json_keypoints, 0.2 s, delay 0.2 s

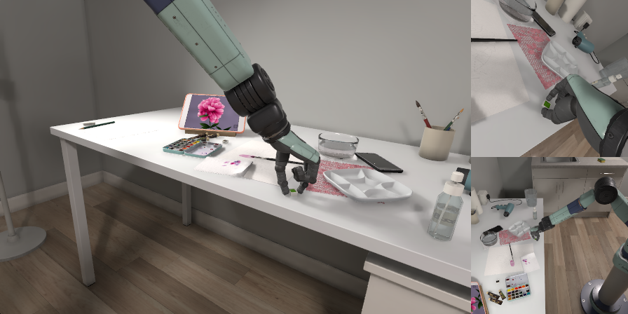R 623 324 755, 0 0 -100, 100 4 0, 8, tips 15 31 125, 15 64 125, 6 44 74, -10 40 66, -22 39 60. Camera 390 -219 1019, 18 93 -33, 98 -17 4
{"arm": {"points": [623.1, 323.4, 875.1, 609.3, 323.2, 755.1, 637.2, 324.2, 755.1], "thumb": [14.8, 30.7, 124.7], "index": [15.4, 63.7, 125.3], "middle": [5.9, 43.7, 73.9], "ring": [-10.2, 40.4, 66.3], "little": [-21.6, 39.3, 59.9]}}

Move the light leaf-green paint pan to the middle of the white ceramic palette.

{"arm": {"points": [623.2, 323.2, 873.9, 613.4, 323.2, 753.9, 633.4, 323.9, 753.9], "thumb": [14.8, 37.8, 123.8], "index": [15.4, 58.1, 125.3], "middle": [5.8, 43.7, 74.1], "ring": [-10.2, 40.0, 66.1], "little": [-21.4, 39.3, 60.0]}}
